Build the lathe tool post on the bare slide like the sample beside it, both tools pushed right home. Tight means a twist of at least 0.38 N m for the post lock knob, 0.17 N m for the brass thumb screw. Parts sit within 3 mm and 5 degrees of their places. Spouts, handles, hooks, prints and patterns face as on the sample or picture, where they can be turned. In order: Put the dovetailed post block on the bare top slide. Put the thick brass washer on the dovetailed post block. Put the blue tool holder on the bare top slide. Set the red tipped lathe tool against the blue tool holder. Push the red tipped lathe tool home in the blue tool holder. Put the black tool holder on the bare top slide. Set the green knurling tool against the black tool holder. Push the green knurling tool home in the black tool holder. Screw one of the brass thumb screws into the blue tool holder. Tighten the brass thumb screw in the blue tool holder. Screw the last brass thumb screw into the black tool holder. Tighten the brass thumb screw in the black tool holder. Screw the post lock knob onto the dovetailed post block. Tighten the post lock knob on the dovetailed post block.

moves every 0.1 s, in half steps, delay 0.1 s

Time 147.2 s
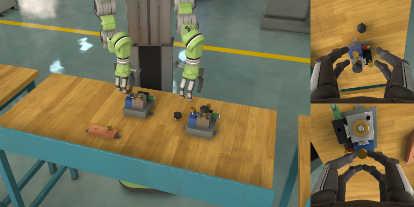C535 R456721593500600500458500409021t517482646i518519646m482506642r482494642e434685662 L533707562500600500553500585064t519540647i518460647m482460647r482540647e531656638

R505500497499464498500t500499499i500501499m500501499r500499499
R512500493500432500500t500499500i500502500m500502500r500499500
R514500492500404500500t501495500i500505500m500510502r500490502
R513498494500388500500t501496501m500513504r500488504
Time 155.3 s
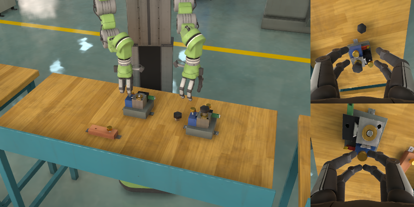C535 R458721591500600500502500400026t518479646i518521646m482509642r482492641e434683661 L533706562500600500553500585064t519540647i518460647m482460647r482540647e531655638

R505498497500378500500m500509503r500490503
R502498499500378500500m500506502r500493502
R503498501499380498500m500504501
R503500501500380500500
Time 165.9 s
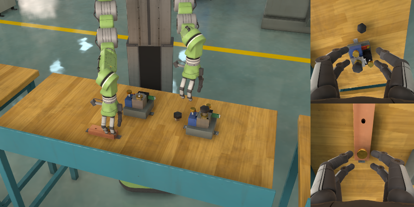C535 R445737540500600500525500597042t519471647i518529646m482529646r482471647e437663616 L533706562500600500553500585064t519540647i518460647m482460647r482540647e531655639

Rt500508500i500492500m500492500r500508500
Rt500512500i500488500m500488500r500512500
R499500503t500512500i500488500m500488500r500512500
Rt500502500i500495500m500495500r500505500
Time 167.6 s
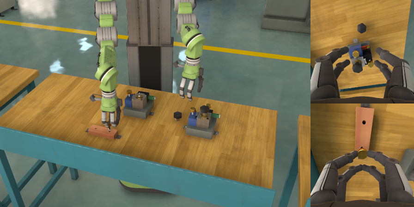C535 R445730540500600500519500598017t519484645i518518646m482505641r482496641e437662617 L533706562500600500553500585064t519540647i518460647m482460647r482540647e531655639

R517444539500430500500
R523446547500420500500
R525450555500418500500
R527454558501418502500
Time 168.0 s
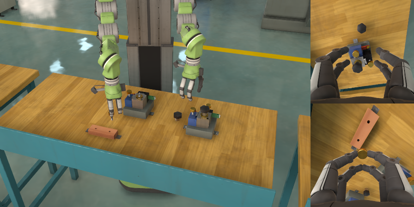C535 R449720547500600499476501597017t519484645i518518646m482505641r482496641e438661624 L533706562500600500553500585064t519540647i518460647m482460647r482540647e531655639

R528460560501416502500
R529466562503416501500
R530470564502416499500
R530476566502416499500
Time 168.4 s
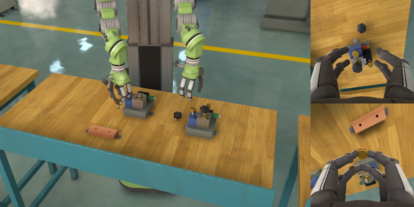C535 R455711561500600499420500560017t519484645i518518646m482505641r482496641e439658635 L533706562500600500553500585064t519540647i518460647m482460647r482540647e531655638

R531480568501416502500
R532484570501418502500
R532488570502418499500e496502547
R532494570502416499500e494514544 Le501502497
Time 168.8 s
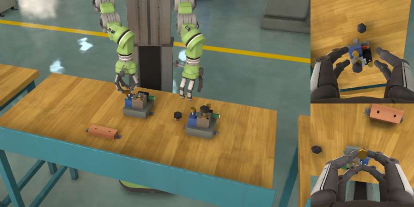C535 R462707575500600499400500504017t519484645i518518646m482505641r482496641e438656646 L533706562500600500553500585064t519540647i518460647m482460647r482540647e531655638

R532502570503416501500e493516545 Le499498498
R534508569501416502500
R533514567502418499500
R529522565502422499500
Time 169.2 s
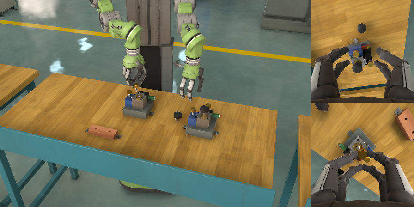C535 R468707587499600499412499452017t519484645i518518646m482505641r482496641e437658657 L533706562500600500553500585064t519540647i518460647m482460647r482540647e531655638

R524530558502430499500
R519534545500456500500
R515532531500482500500
R506520517
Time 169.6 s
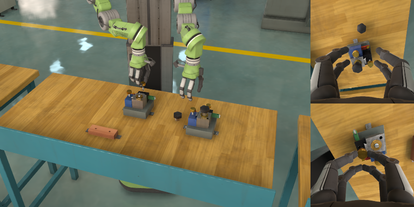C535 R474713599500600500445500417017t519484645i518518646m482505641r482496641e434659664 L533706562500600500553500585064t519540647i518460647m482460647r482540647e531655638

R503506508
hold
hold
R498504501
R498510501
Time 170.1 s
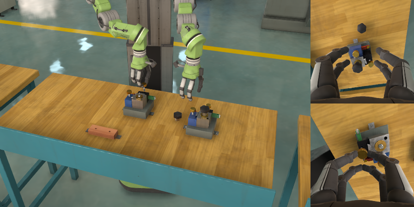C535 R475716601500600500446500416017t519484645i518518646m482505641r482496641e433660665 L533706562500600500553500585064t519540647i518460647m482460647r482540647e531655638

R498514501
R498514501
R499514503
R499514503
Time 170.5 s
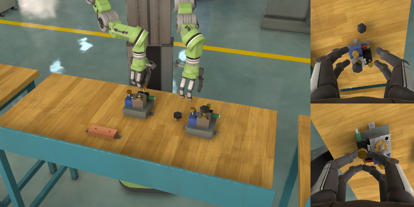C535 R475718601500600500446500416017t519484645i518518646m482505641r482496641e433661665 L533706562500600500553500585064t519540647i518460647m482460647r482540647e531655638

hold
hold
hold
R503500505499534498500
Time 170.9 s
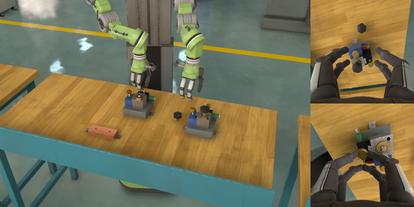C535 R475720601500600500446500416017t519484645i518518646m482505641r482496641e433662665 L533706562500600500553500585064t519540647i518460647m482460647r482540647e531655638

R507500507499570498500
R511498510500596500500
R515498509500612500500
R518498505500620500500
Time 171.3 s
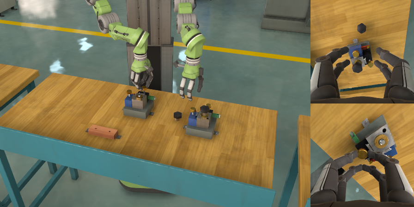C535 R476720602500600500421500438017t519484645i518518646m482505641r482496641e433664666 L533706562500600500553500585064t519540647i518460647m482460647r482540647e531655638

R517498501500620500500
R518498498499620498500
R516498495499620498500
R514498492500620500500
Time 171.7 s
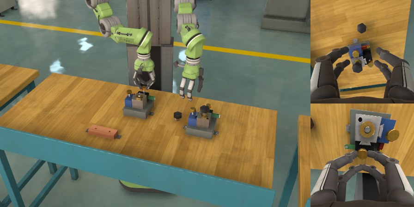C535 R480720602500600500405500530017t519484645i518518646m482505641r482496641e435669664 L533706562500600500553500585064t519540647i518460647m482460647r482540647e531655638

R511500488500620500500
R508500486500620500500
R504498483500620500500t499532481i501454468r500531477
R499498484500620500500i501454468
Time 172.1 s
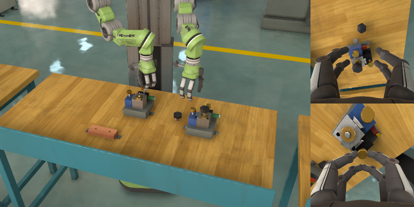C535 R483721600500600500452500588017t519484645i518518646m482505641r482496641e437673660 L533706562500600500553500585064t519540647i518460647m482460647r482540647e531655638

R497498483499620498500i501454468
R493498485500620500500i501454469
R490498488500620500500
R486500490498620501500
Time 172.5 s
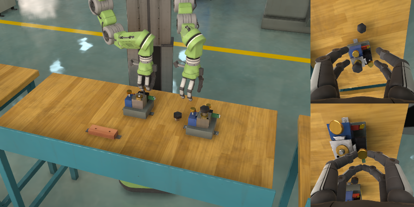C535 R482721596500600501547499588017t518484645i518518646m482505641r482496641e439676657 L533706562500600500553500585064t519540647i518460647m482460647r482540647e531655638

R484498493498620501500
R482498497500620500500
R481500500500620500500
R482498504500620500500
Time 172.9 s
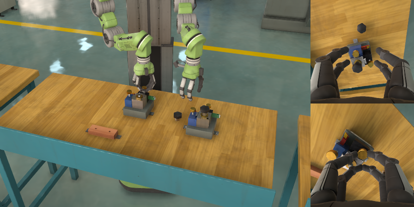C535 R479721594500600500598500520017t518484645i518518646m482505641r482496641e439679656 L533706562500600500553500585064t519540647i518460647m482460647r482540647e531655638

R484498508500618500500
R486500511500620500500
R485500514500620500500e490502511
R489498516500620500500e491496513
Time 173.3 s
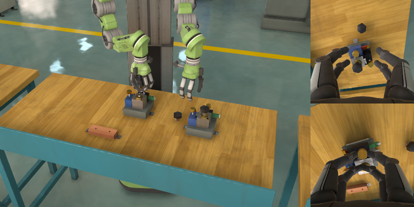C535 R476721595500600500584500446017t518484645i518518646m482505641r482496641e438683658 L533706562500600500553500585064t519540647i518460647m482460647r482540647e531655638

R493498519500618500500e493498511
R497500518502606499500
R500500514502586499500
R499498510500552500500
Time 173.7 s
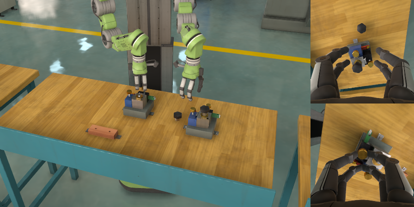C535 R474721598500600500506500400017t518484645i518518646m482505641r482496641e436683661 L533706562500600500553500585064t519540647i518460647m482460647r482540647e531655638

hold
hold
hold
Rt501518493i500473488m500483491r500517491
R499498503500498500500t500499500i500499500m500499500r500501500
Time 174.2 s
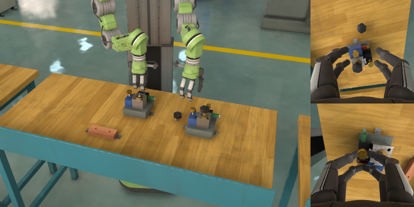C535 R474721599500600500483500401018t518484645i518518646m482505641r482496641e436684661 L533706562500600500553500585064t519540647i518460647m482460647r482540647e531655638

R499498503500496500500i500501500m500501500r500499500
R501500502500490500500t500499500i500501500r500499500
R506500499500464500500t500499499i500501499m500501499r500499499
R513498494500432500500t500498500i500501500m500502500r500498500
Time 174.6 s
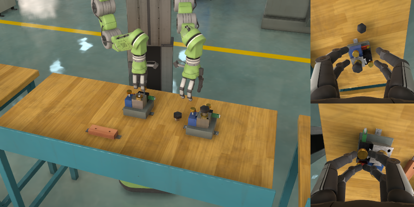C535 R474721599500600500486500401022t518482646i518520646m482507642r482493642e436684661 L533706562500600500553500585064t519540647i518460647m482460647r482540647e531655638

R516498495500406500500t500495500i500504500m500510502r500490502
R513500499500390500500m500512504r500487504
R509500499500382500500t500497501i500502501m500512504r500488504
R503498498500382500500r500492502
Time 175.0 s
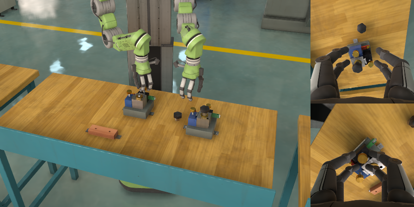C535 R477721598500600500547500412030t518478646i518524646m482515644r482485644e437682659 L533706562500600500553500585064t519540647i518460647m482460647r482540647e531655638

R501498497500382500500m500505501r500495501
R502500499500380500500m500503501
R503498501500380500500
R504498502500382500500i500500499
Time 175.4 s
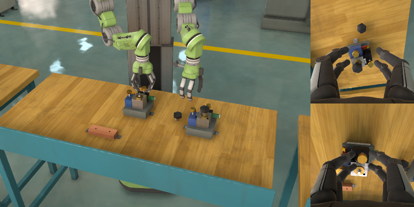C535 R478721597500600500598500479031t518477647i518524647m482523646r482477646e437679659 L533706562500600500553500585064t519540647i518460647m482460647r482540647e531655638

R504498502500382500500
R504500502500382500500e499478503
R505500504500380500500
R503498505499382498500
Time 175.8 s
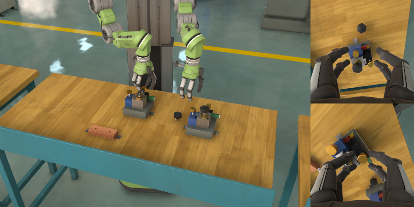C535 R479721597499600500572500570031t518477647i518524646m482524647r482477646e437675659 L533706562500600500553500585064t519540647i518460647m482460647r482540647e531655638

R501498506499382498500
R500500507500382500500
R500500507500382500500
R499498506500380500500
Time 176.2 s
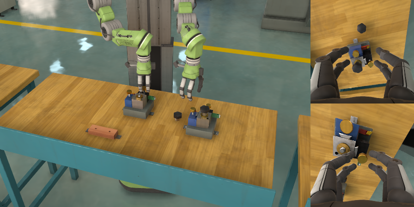C535 R480721598500600500493500600031t518477647i518524646m482524647r482477646e437672660 L533706562500600500553500585064t519540647i518460647m482460647r482540647e531655638

R499498506500382500500
R499498506500382500500
R497500507499382498500
R495500508499380498500
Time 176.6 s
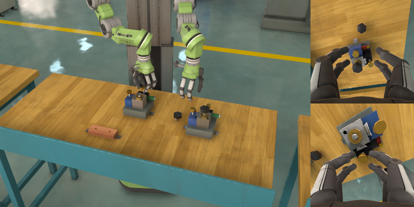C535 R480721599499600500420499560031t518477647i518524646m482524647r482477646e436668661 L533706562500600500553500585064t519540647i518460647m482460647r482540647e531655638

R492498510500380500500
R490498514500384500500
R489500516500396500500
R486500516499414498500
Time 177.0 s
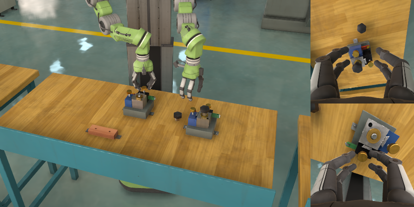C535 R478721601500600500402500478031t518477647i518524646m482524647r482477646e434665663 L533706562500600500553500585064t519540647i518460647m482460647r482540647e531655638

R490500511500450500500
R495498503500482500500
hold
hold
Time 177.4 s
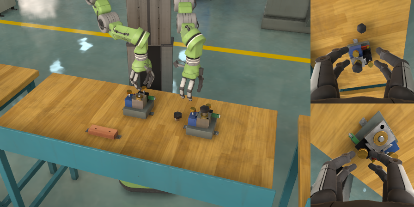C535 R477720602500600500414500449031t518477647i518524646m482524647r482477646e433663666 L533706562500600500553500585064t519540647i518460647m482460647r482540647e531655638

R501500502500502500500t500503500i500498500m500497500r500502500
R499500503500504500500t500509500i500492500m500491500r500508500
Rt500511500i500489500m500489500r500511500
R499498503500504500500t500505500i500490500m500495500r500505500
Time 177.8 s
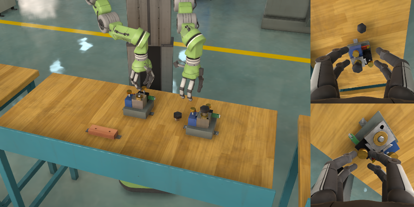C535 R477721602500600500413500450025t518480647i518522646m482521647r482479646e433663666 L533706562500600500553500585064t519540647i518460647m482460647r482540647e531655638

Rt501500499i500502500m500495500r500505500
R502500503500508500500t501510496i500488495m500491496r500508496
R505500504500536500500t500522490i500471486m500474487r500525488
R509500504500568500500t500531484i500458475m500464476r500535477
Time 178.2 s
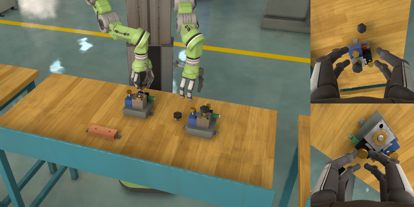C535 R477721602500600500410500456020t519484647i518520647m482509645r482490644e433663665 L533706562500600500553500585064t519540647i518460647m482460647r482540647e531655638

R514500503498594501500t500532482i500456473m500469478r500531479e506508494
R515498502498610501500t500531483i500458474m500471480r500529481
R515498498500618500500t500529484i500459476m500473482r500527482
R516498495500618500500t500528485i500460478m500474483r500526484
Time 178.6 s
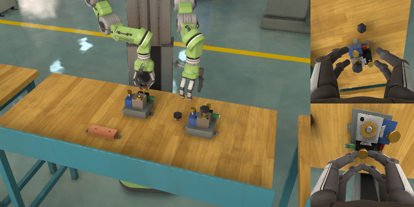C535 R480721602500600500403500525018t518485647i518519646m482504642r482495642e434666664 L533706562500600500553500585064t519540647i518460647m482460647r482540647e531655638

R514498492500620500500t500527486i500461479m500475484r500525485
R511498488500620500500i500462479r500524485
R508498486500618500500t500526486m500476485
R503498486498618501500
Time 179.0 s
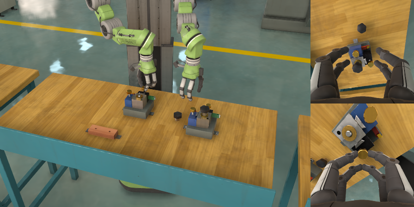C535 R483721600500600500457499590018t518485647i518519647m482504642r482495642e437669661 L533706562500600500553500585064t519540647i518460647m482460647r482540647e531655638

R500498486498618501500t500526487i500463480r500523486
R495498484500618500500
R492498486500620500500
R490498488500620500500i501463480
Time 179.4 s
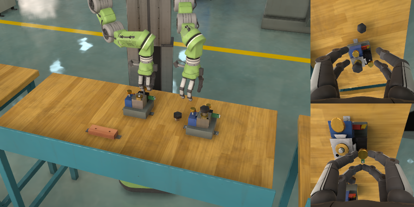C535 R482721596500600501541500591018t518485647i518519647m482504642r482495642e439673658 L533706562500600500553500585064t519540647i518460647m482460647r482540647e531655638

R486498490500618500500i501463480m500477486
R484498493500618500500i501463480
R483498496498618501500t500525487i501463480
R482498502500618500500
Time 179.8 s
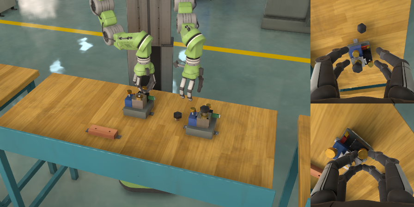C535 R480721594500600501596500528018t518485647i518519647m482505643r482495642e439676656 L533706562500600500553500585064t519540647i518460647m482460647r482540647e531655638

R482498504500620500500
R484498508500620500500
R486498511500618500500
R487498513500618500500
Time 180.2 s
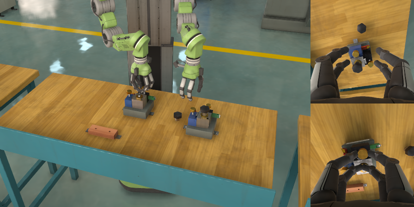C535 R476721595500600500589500454018t518485647i518519647m482505643r482495642e438680658 L533706562500600500553500585064t519540647i518460647m482460647r482540647e531655638

R491498515500618500500
R495498518500616500500
R496498517500604500500
R499498513500586500500
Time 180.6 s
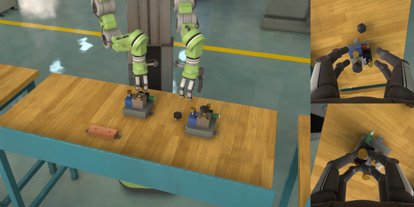C535 R474721598500600500514500401018t518485647i518519647m482505643r482495642e436683660 L533706562500600500553500585064t519540647i518460647m482460647r482540647e531655638

R499498510500552500500
hold
Ri501463479
Ri501463479
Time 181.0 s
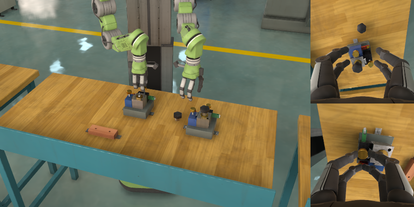C535 R474721599500600500482500402018t518485647i518519647m482505643r482495642e436684661 L533706562500600500553500585064t519540647i518460647m482460647r482540647e531655638

Rt500520491i501471486m500482490r500518490
R498498501t500507498i500489497m500493497r500506497
R498498501500498500500t500499500i500501500m500501500r500499500
R498498501500496500500t500499500i500501500r500499500
R500500500500490500500t500499500i500502500m500502500r500499500e500492500
R506500499500464500500t500499500i500502500m500502500r500499500
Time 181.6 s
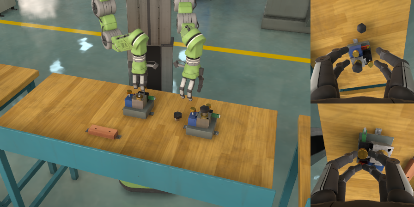C535 R474721599500600500484500401023t518482647i518521647m482506643r482492643e436684661 L533706562500600500553500585064t519540647i518460647m482460647r482540647e531655638

R514498496500432500500t500495499i500505500m500507501r500493501
R516498495500406500500t500494499i500506499m500513502r500488502
R512500497500390500500i500503499m500513502r500487502
R509500499499382498500i500500499m500510502r500491502
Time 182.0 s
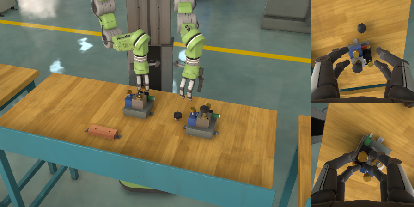C535 R476721598500600500519500402029t518479647i518524647m482511644r482489644e437682659 L533706562500600500553500585064t519540647i518460647m482460647r482540647e531655638

R504498500499380498500i500498500r500494501
R502498499500382500500m500503501r500497501
R502500499500382500500
R503498501500380500500
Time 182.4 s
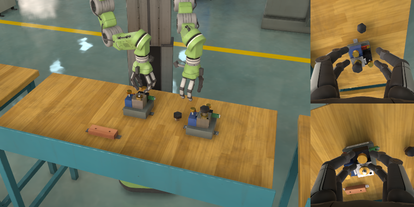C535 R478721597500600500591500459033t518476646i518525646m482523646r482477646e437679659 L533706562500600500553500585064t519540647i518460647m482460647r482540647e531655638

R504498502500380500500m500501500
R504498502500382500500
R504500502500382500500
R503500505500380500500e498478504
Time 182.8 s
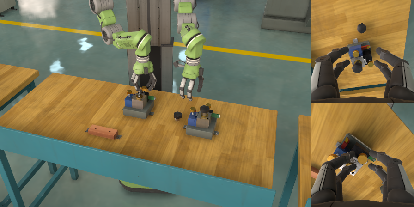C535 R479721597500600500594500533032t518476646i518524646m482524646r482477646e437676659 L533706562500600500553500585064t519540647i518460647m482460647r482540647e531655638

R503498505500380500500
R501498506500380500500
R501500506499380498500
R500500507499382498500
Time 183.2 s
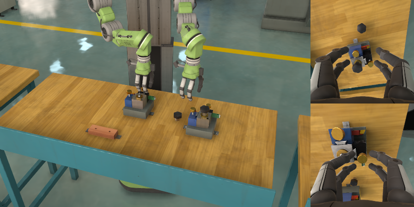C535 R480721598499600501535500594032t518476646i518524646m482524646r482477646e437672660 L533706562500600500553500585064t519540647i518460647m482460647r482540647e531655638

R499498506500382500500
R497500507500380500500
R497500507500380500500
R497498507499382498500
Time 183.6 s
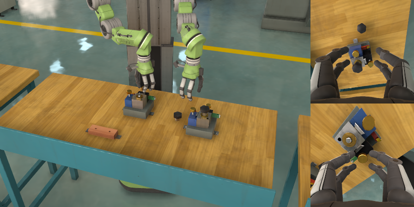C535 R480721599500600500441499581032t518476646i518524646m482524646r482477646e436669661 L533706562500600500553500585064t519540647i518460647m482460647r482540647e531655638

R497498507499382498500
R492500510500382500500
R490500514500382500500
R486500516500396500500
